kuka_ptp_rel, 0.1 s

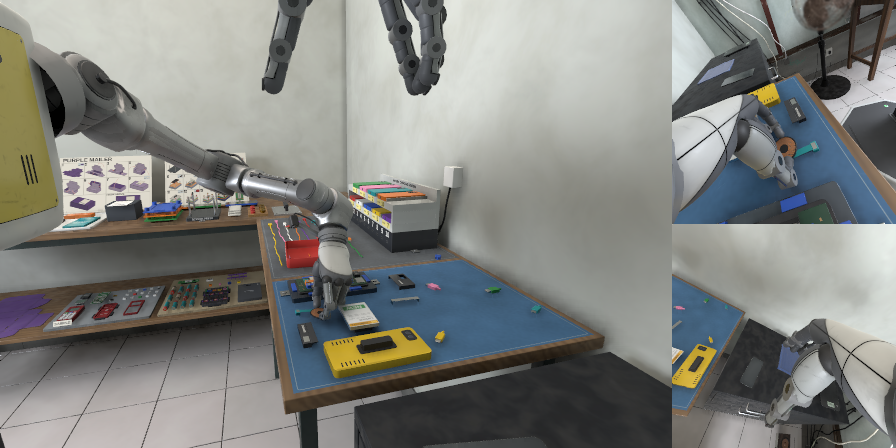R joints 94 53 -54 116 -104 101 -100, 514 -68 409, 0 0 -100, 100 0 0, 104, tips 9 -10 133, 25 112 135, 7 113 135, -11 113 131. L joints 24 62 -39 112 95 -63 -35, 478 264 5, -24 -8 -97, -27 96 -1, 21, tips 15 -25 122, 17 -75 124, 7 -48 68, -11 -47 60. Torso joints 742. Base. Camera 491 -381 364, 4 97 -25, 100 -4 -2

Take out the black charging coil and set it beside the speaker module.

L: GRIP(5.4)
L: SET_thumb({thumb_x 0.0, thumb_y 1.0, thumb_z 0.0})
L: SET_index({index_x 0.0, index_y -1.0, index_z 0.9})
